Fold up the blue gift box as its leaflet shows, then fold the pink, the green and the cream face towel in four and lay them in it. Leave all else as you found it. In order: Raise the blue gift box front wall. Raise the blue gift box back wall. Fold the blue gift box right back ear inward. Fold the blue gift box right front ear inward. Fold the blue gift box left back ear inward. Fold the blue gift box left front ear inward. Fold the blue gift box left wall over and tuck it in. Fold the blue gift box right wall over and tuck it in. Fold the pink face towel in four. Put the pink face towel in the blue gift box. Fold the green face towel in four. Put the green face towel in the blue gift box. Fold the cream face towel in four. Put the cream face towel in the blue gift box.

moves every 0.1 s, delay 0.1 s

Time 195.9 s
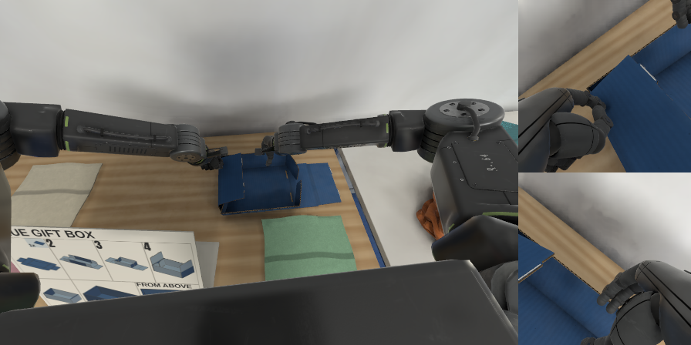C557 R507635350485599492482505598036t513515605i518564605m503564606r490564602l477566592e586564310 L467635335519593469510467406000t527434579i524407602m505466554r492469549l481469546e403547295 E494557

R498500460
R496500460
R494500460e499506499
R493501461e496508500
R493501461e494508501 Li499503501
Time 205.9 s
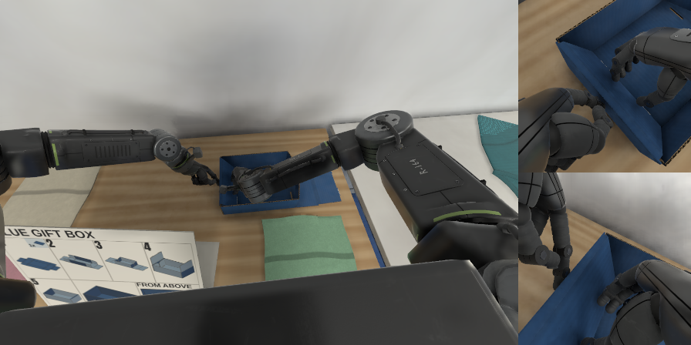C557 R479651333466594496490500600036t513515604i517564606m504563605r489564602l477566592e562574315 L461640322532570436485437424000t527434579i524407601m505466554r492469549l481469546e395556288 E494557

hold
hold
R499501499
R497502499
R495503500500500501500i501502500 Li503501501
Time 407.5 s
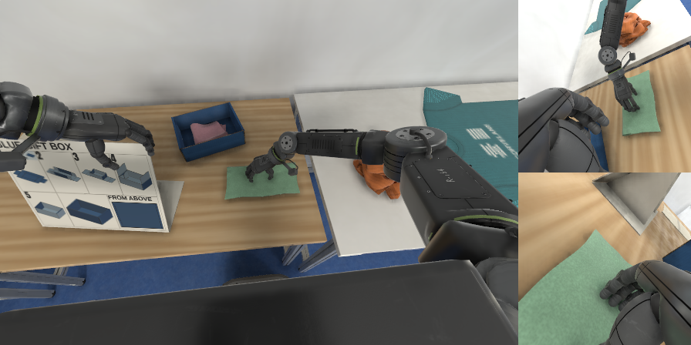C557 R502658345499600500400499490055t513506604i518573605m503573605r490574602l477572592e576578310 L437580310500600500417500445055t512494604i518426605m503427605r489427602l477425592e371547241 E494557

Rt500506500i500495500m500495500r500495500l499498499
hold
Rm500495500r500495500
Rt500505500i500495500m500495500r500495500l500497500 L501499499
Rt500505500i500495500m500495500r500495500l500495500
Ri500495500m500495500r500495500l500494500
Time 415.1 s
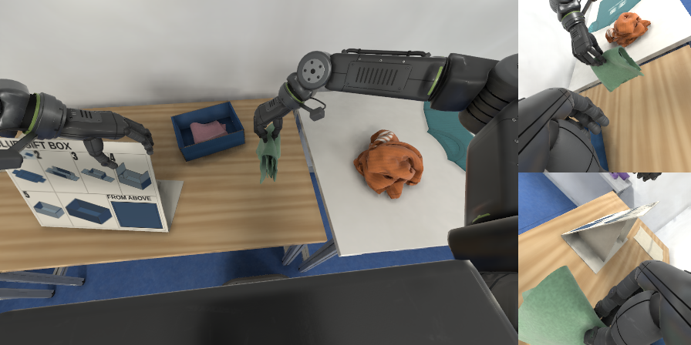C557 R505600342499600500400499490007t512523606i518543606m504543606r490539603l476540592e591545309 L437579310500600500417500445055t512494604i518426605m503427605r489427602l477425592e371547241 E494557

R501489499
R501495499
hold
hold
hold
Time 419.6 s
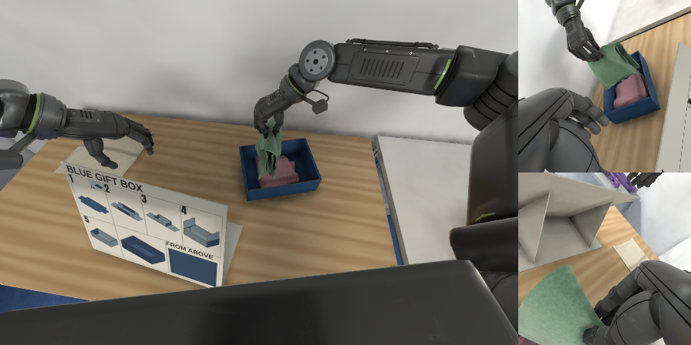C557 R505596342500600500400500490007t514523606i518543606m504542606r490539603l476540592e591543309 L437579310500600500417500445055t512494604i518426605m503427605r489427602l477425592e371547241 E494557

hold
hold
hold
hold
hold
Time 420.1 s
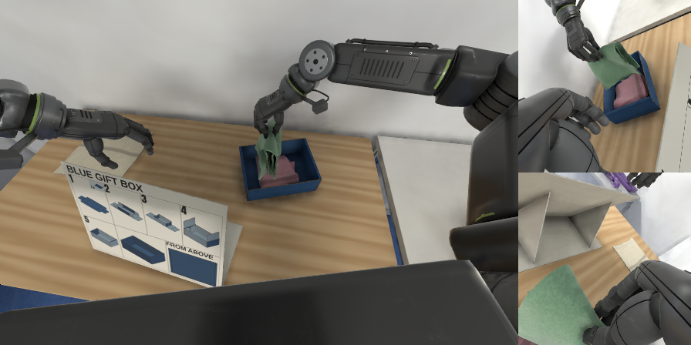C557 R505596342500600500400500490007t514523606i518543606m504542606r490539603l476540592e591543309 L437579310500600500417500445055t512494604i518426605m503427605r489427602l477425592e371547241 E494557

hold
hold
hold
hold
hold
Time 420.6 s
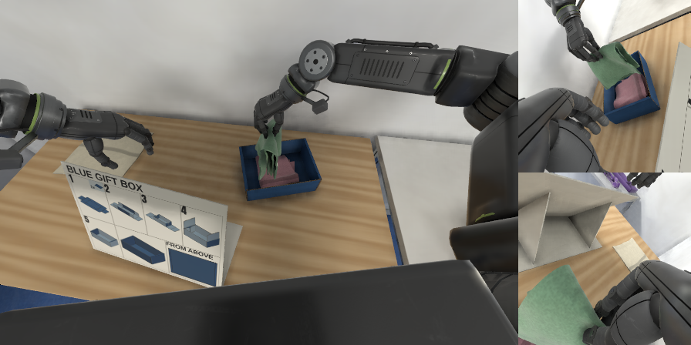C557 R505596342500600500400500490007t514523606i518543606m504542606r490539603l476540592e591543309 L437579310500600500417500445055t512494604i518426605m503427605r489427602l477425592e371547241 E494557

hold
R500503502
R498507504500499501500
R497510506500498502500
R497512507
R497513508500498502500
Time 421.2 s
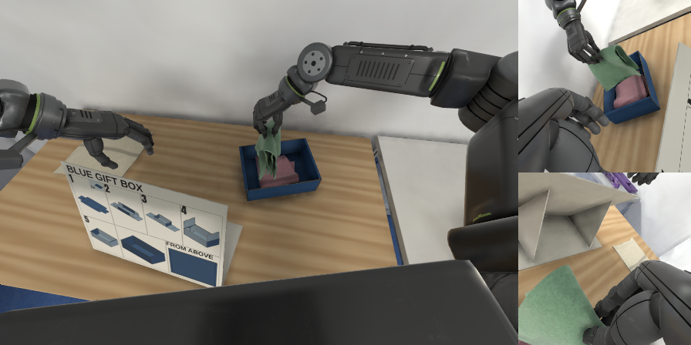C557 R505598344499600500401499489007t514524606i518543606m504542606r490539603l476540592e590545309 L437579310500600500417500445055t512494604i518426605m503427605r489427602l477425592e371547241 E494557

R497514508500498502500
R497515508500498502500
R497516507500498502500
R497518507500498502500
R498519506500498503500
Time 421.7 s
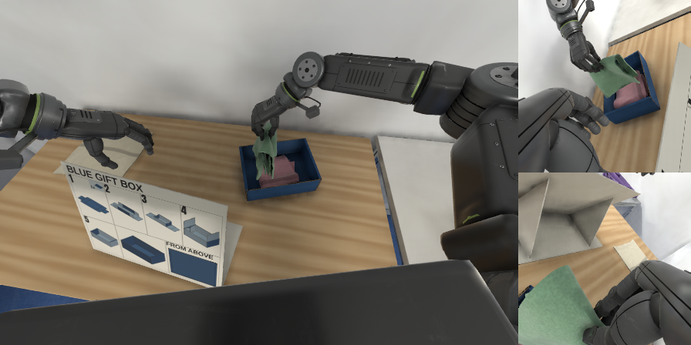C557 R503605347496600499401496486006t514524606i518543606m504542606r490539603l476540592e587550311 L437579310500600500417500445055t512494604i518426605m503427605r489427602l477425592e371547241 E494557

R498521505500498503500
R499521504500498503500e494513502
R500522503500499503500
R500523501500499504500
R500523501500500504500
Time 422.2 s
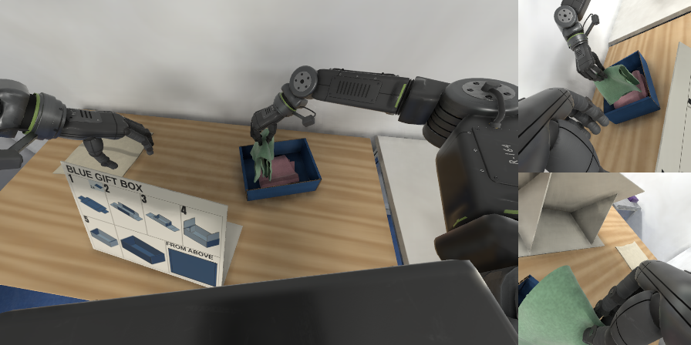C557 R502614350492600498402492484006t514524606i518543606m504542606r490539603l476540592e585556312 L437579310500600500417500445055t512494604i518426605m503427605r489427602l477425592e371547241 E494557

R501524501500500504500
R504523501500500504500m500495497
R508522501500500504500
R515517502
R520513503
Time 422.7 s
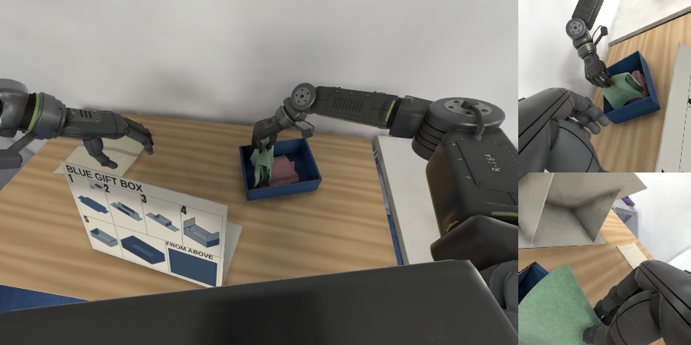C557 R503624351486599498402486483006t514524605i518543606m503542606r490539603l476540592e585564311 L437579310500600500417500445055t512494604i518426605m503427605r489427602l477425592e371547241 E494557

R523509503
R524507503e509501495
R524506503
R524507503
R523510503500500499500
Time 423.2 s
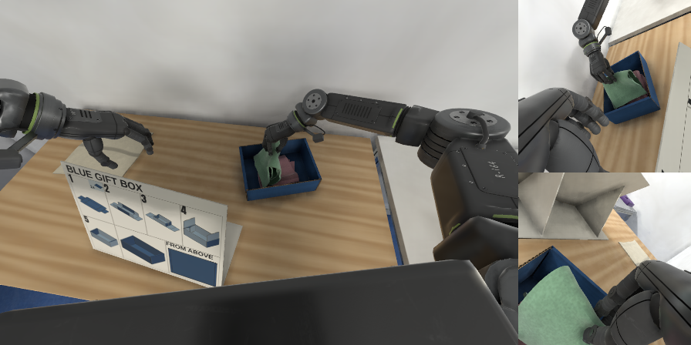C557 R511628352485599498403485483006t514524605i518543606m503542606r490539603l476540592e589567308 L437579310500600500417500445055t512494604i518426605m503427605r489427602l477425592e371547241 E494557

R521511502500500498500
R520513502
R518514502500500498500
R517514502500500497500
R516514502501500497500
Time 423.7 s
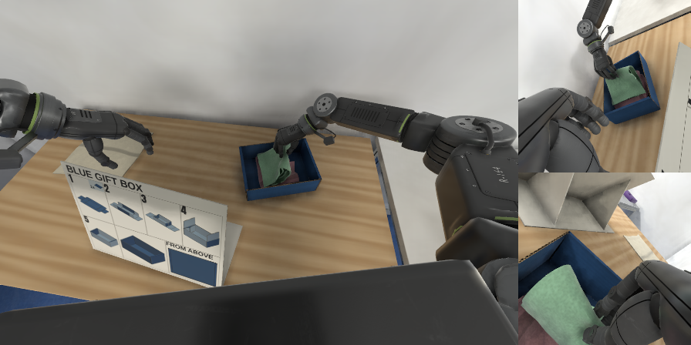C557 R520633354486599498402486484006t514524605i518543606m503542606r490539603l476540592e591569306 L437579310500600500417500445055t512494604i518426605m503427605r489427602l477425592e371547241 E494557

R515514501501500496500
R514515501501500496500
R513514501501500496500
R511514501501500496500
R510514501501500495500
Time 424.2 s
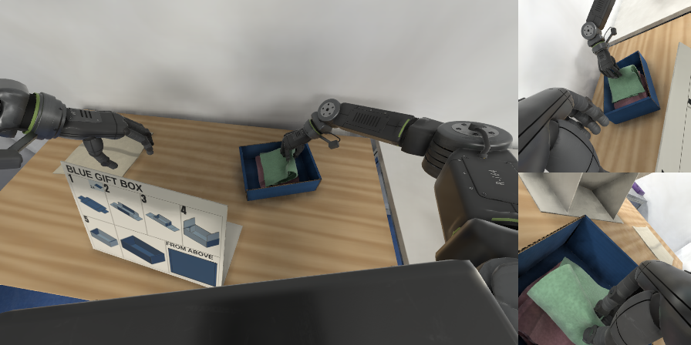C557 R526639355491600498402491483006t514524605i518543606m503542606r490539603l476540592e591571306 L437579310500600500417500445055t512494604i518426605m503427605r489427602l477425592e371547241 E494557

R509514500501500495500e495500503
R508513500501500495500
R507511500501500495500
R505507500
R502503499
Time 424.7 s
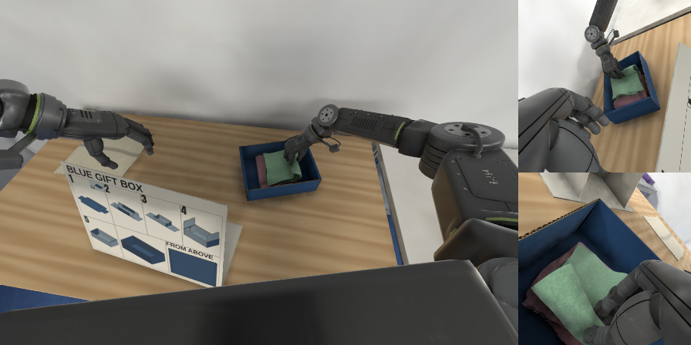C557 R531646356499600500401499483006t514524605i518543606m503542606r490539603l476540592e590572306 L437579310500600500417500445055t512494604i518426605m503427605r489427602l477425592e371547241 E494557

hold
hold
Rt500516495
R500499499t499510497i500498499m500502499r499506501l499506501
R500497499t499499499i500512501m500513500r499515501l498515502
R500496499t499491499i500519501m500521500r499521500l500525500
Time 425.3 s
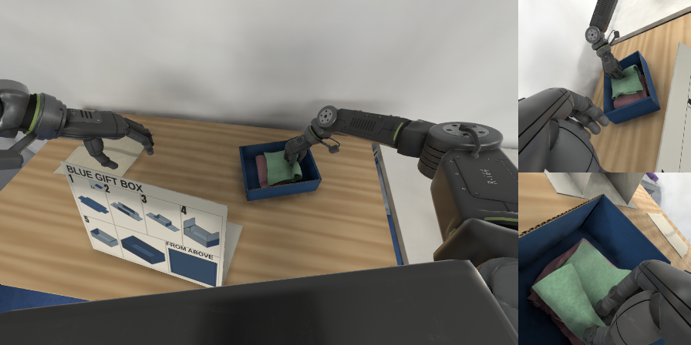C557 R531647356500600500401500483007t514524605i518544606m503544606r489542603l476542592e590572306 L437579310500600500417500445055t512494604i518426605m503427605r489427602l477425592e371547241 E494557

R500494499t499489499i499520498m500519499r500522500l501519499
R499493499t499490499i499514498r501512499
R499491499t499496500i500506499m500505500r501506499l501506499
R499489499
R499485499
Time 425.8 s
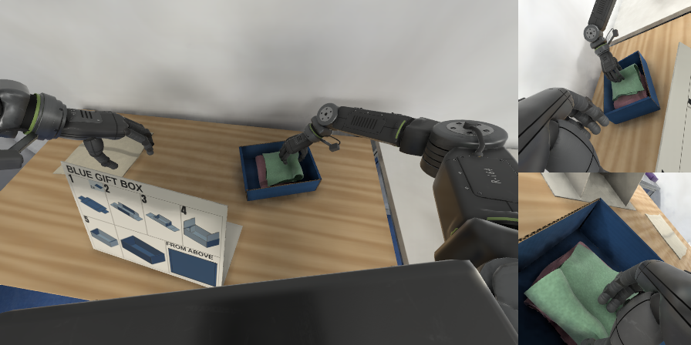C557 R531645356500600500401500483039t513514604i517565605m503565605r489564603l476565592e590571306 L437579310500600500417500445055t512494604i518426605m503427605r489427602l477425592e371547241 E494557

R498480498i500499500
R497474497m500499500
R496469495
R496466492500502500500e510481498
R496463490500504500500e513477496
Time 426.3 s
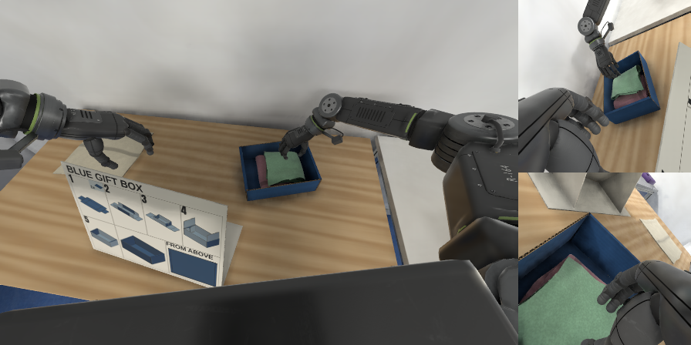C557 R529635355500600500401500484038t512514605i518565605m503565605r489565602l476567592e593566306 L437579310500600500417500445055t512494604i518426605m503427605r489427602l477425592e371547241 E494557

R496461487500506501500
R496459485499506501500
R495456483499507501500
R495454481499508500500
R494453479500510500500e515475489
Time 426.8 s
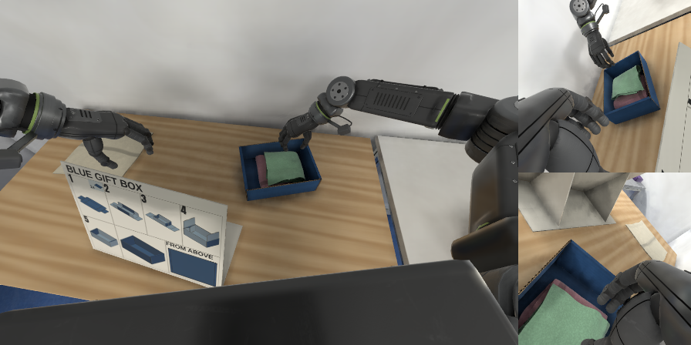C557 R527617349500600500400500492038t512514605i518565605m503564605r489565602l476567592e600557303 L437579310500600500417500445055t512494604i518426605m503427605r489427602l477425592e371547241 E494557

R493452478500512500500e515474487
R492452476500514500500e512474488
R491453475499515500500e512475487
R490454475499516501500
R490455475499516501500
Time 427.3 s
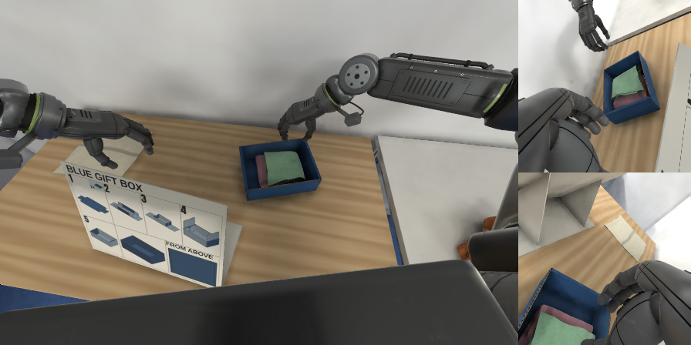C557 R524597340500600501401500512038t512514605i518565605m503564605r489565602l476567592e606546297 L437579310500600500417500445055t512494604i518426605m503427605r489427602l477425592e371547241 E494557

R490458474499515500500
R490461474499514500500
R490464476500513500500
R491469478500512500500
R494479485
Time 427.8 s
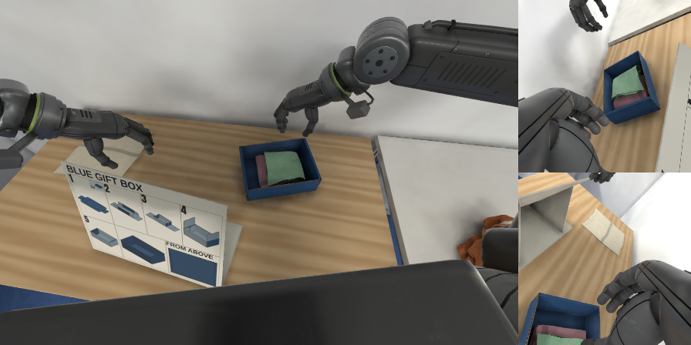C557 R519580330500600500406500533038t512514605i518565605m503564605r489565602l476567592e609537293 L437579310500600500417500445055t512494604i518426605m503427605r489427602l477425592e371547241 E494557

hold
hold
hold
hold
hold
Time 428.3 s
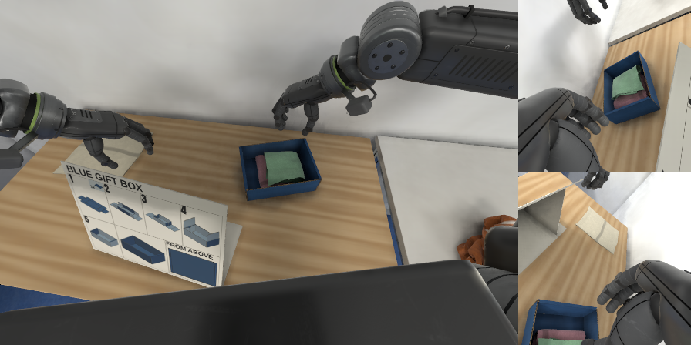C557 R518576327500600500407500537038t512514605i518565605m503564605r489565602l476567592e609534292 L437579310500600500417500445055t512494604i518426605m503427605r489427602l477425592e371547241 E494557

B500501500
B499505499
B499510498
R499499498 B498516497
R498499498500501500500 B498521497
Re500497499 B497526496
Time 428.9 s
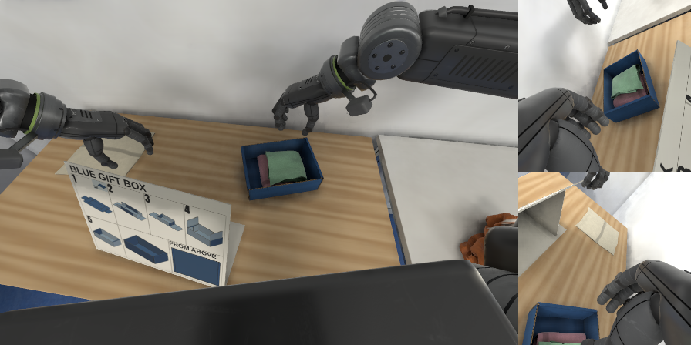C557 R518576327500600500407500537038t512514605i518565605m503564605r489565602l476567592e608534292 L436579310500600500417500445055t512494604i518426605m503427605r489427602l477425592e370547241 E494557

B497531495
B496536494
B496541493
B495546492
B495550491
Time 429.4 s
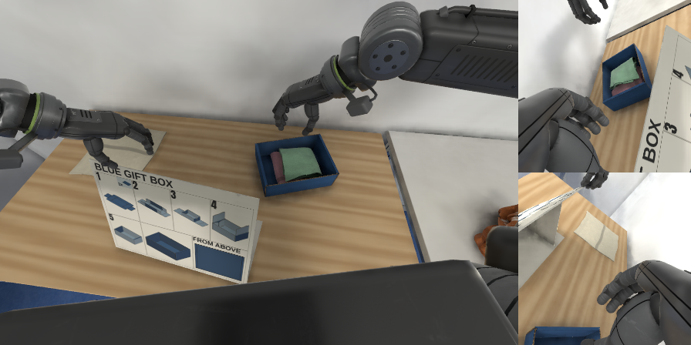C557 R518576327500600500408500538038t512514605i518565605m503564605r489565602l476567592e609533291 L436579310500600500417500445055t512494604i518426605m503427605r489427602l477425592e370547241 E494557

B494553491
B494556491
B494560490
B494563489
B493565489
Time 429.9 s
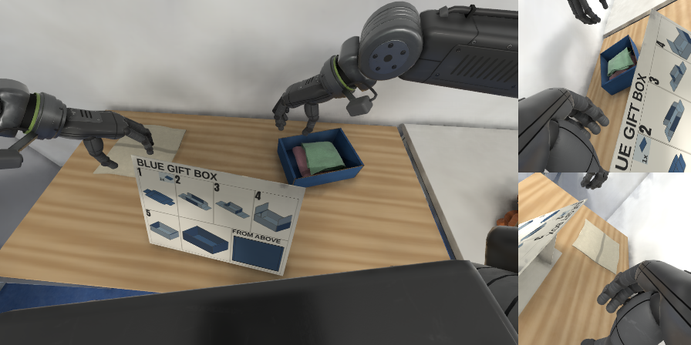C557 R518576327500600500408500538038t512514605i518565605m503564605r489565602l476567592e609533292 L436579310500600500417500445055t512494604i518426605m503427605r489427602l477425592e370547242 E494557

B493567489
B493569488
B493571488
B493571488
B493571488
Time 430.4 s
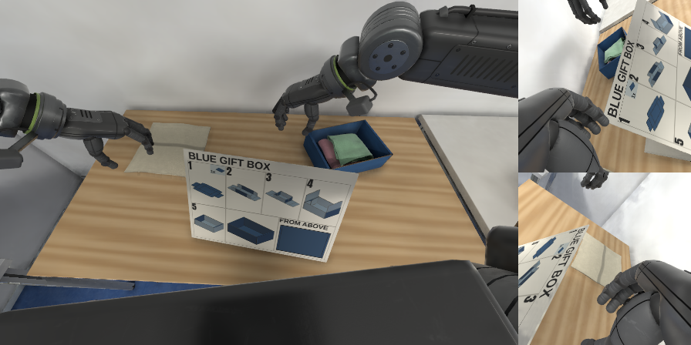C557 R518576327500600500408500538038t512514605i518565605m503564605r489565602l476567592e609533292 L437579310500600500417500445055t512494604i518426605m503427605r489427602l477425592e371547242 E494557

B493571488
B492571488
B493570488
B493569489
B493568489
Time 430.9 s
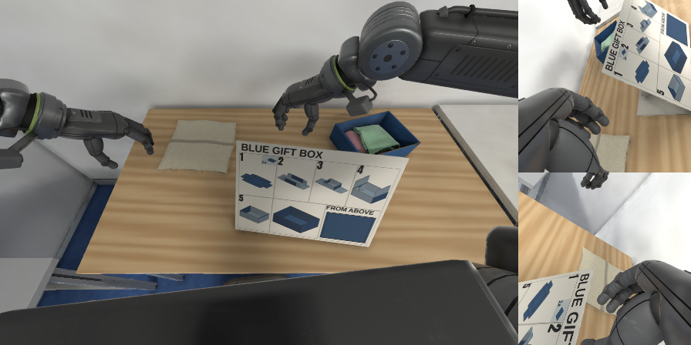C557 R518576327500600500408500538038t512514605i518565605m503564605r489565602l476567592e609533292 L437579310500600500417500445055t512494604i518426605m503427605r489427602l477425592e371547242 E494557

B493565489
B494562489
B494559490
B494557491
B494553491
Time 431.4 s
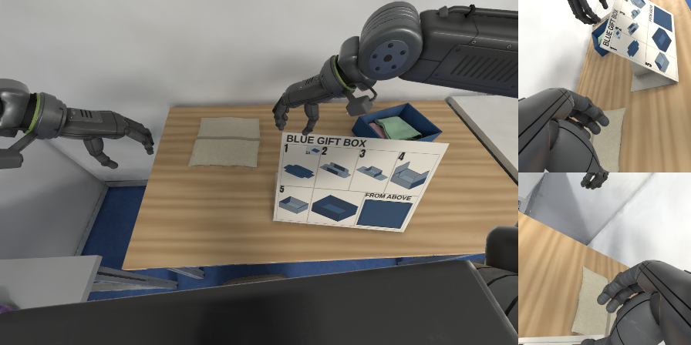C557 R518576327500600500408500538038t512514605i518565605m503564605r489565602l476567592e610533292 L437579310500600500417500445055t512494604i518426605m503427605r489427602l477425592e371547242 E494557

B495549491
B496545492
B496540494
B496535494
B496531495
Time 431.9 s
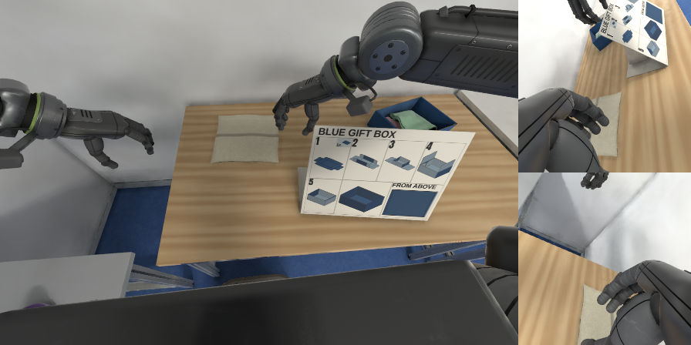C557 R518576327500600500408500538038t512514605i518565605m503564605r489565602l476567592e610533292 L437579310500600500417500445055t512494604i518426605m503427605r489427602l477425592e371547242 E494557

B497526496
B498520497
B499515497
R502500500 B499510498
hold
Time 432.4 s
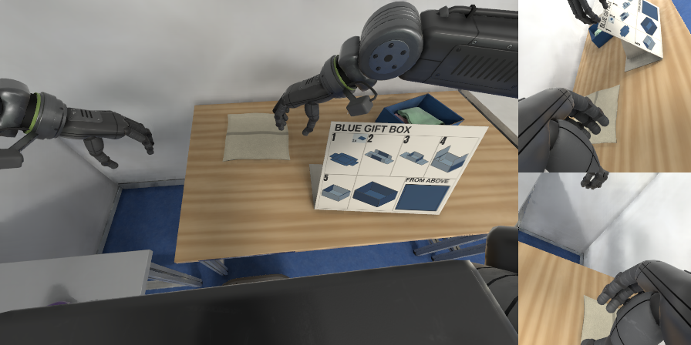C557 R519576327500600500408500538038t512514605i518565605m503564605r489565602l476567592e610533292 L437579310500600500417500445055t512494604i518426605m503427605r489427602l477425592e372547242 E494557

hold
hold
hold
hold
hold
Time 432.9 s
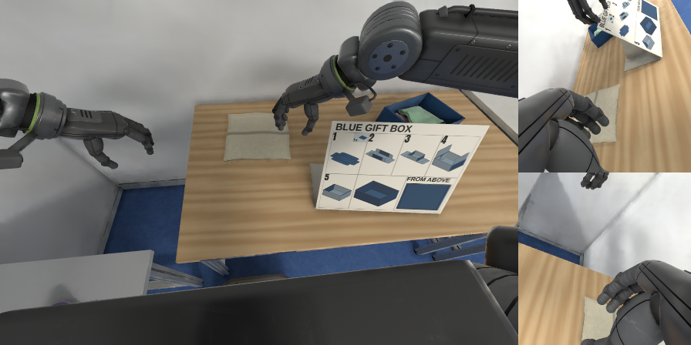C557 R518576327500600500408500538038t512514605i518565605m503564605r489565602l476567592e609533292 L437579310500600500417500445055t512494604i518426605m503427605r489427602l477425592e370547241 E494557

L506506506500498500500
L513512513500496500500
L520519520500494500500
L522521524501493500500
L524524526501492500500
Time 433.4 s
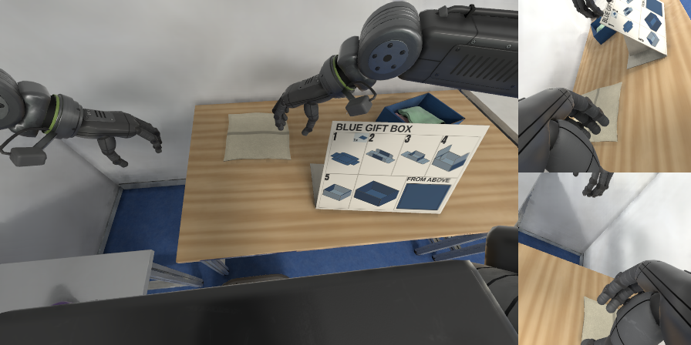C557 R518576327500600500408500538038t512514605i518565605m503564605r489565602l476567592e609533292 L440582314500600500419500442055t512494604i518426605m503427605r489427602l477425592e372547247 E494557

L525526527501492500500
L527527529501491500500
L528529530501491500500
L530530532501490500500
L531532533501490500500
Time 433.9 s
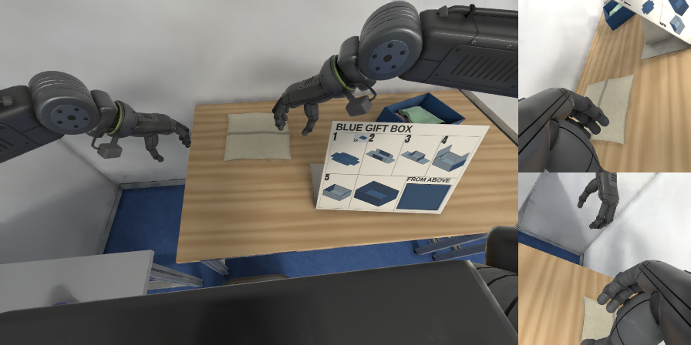C557 R518576327500600500408500538038t512514605i518565605m503564605r489565602l476567592e609533292 L450593326500600500427500432055t512494604i518426605m503427605r489427602l477425592e376550263 E494557

L531532534501489500500e527512544
L532533535501489500500e530514543
L532534536501489500500e532515541
L532535536501488500500
L533534536501487500500
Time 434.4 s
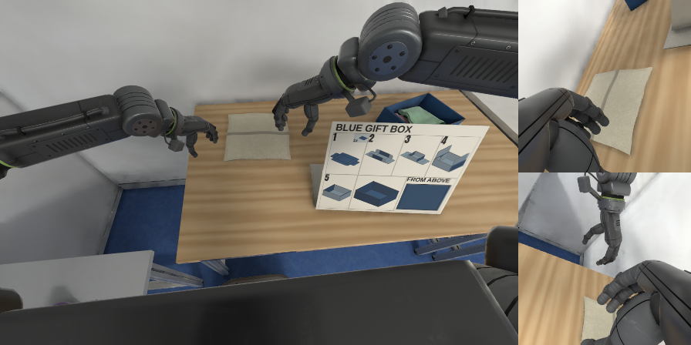C557 R518576327500600500408500538038t512514605i518565605m503564605r489565602l476567592e609533291 L463608341500600499438499422055t512494604i518426605m503427605r489427602l477425592e388555281 E494557

L533533536502486500500
L533533536502486500500
L533532536502486500500
L532532536501487500500
L531532535501487500500
